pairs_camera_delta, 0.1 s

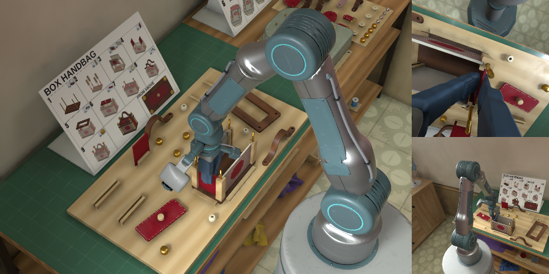R 6 110 1619, 1 64 77, -54 65 -54, 3. Camera 1404, 0 -65 -76

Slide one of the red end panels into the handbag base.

position x=+0 y=+0 z=+0 grip=-3
